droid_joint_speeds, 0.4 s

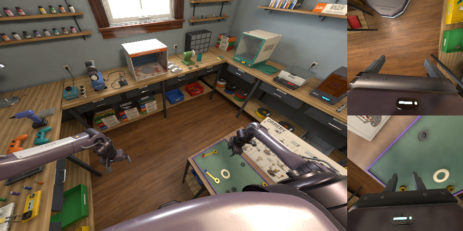R joints 3 53 -13 66 -65 -29 -5, 369 -501 72, 0 1 -100, -94 35 0, 42. L joints 76 42 -113 87 -57 -9 135, 458 233 139, 0 0 -100, 0 100 0, 110. Torso joints 925. Base. Camera 132 -22 854, 64 -17 -75, -26 -97 0

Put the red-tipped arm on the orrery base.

[-0.01, -0.05, 0.12, 0.12, -0.13, -0.15, 0.53, 0.61, 0.00, 0.00, 0.00, 0.00, 0.00, 0.00, 0.00, 0.00, 0.000, 0.000, 0.000, 0.000]
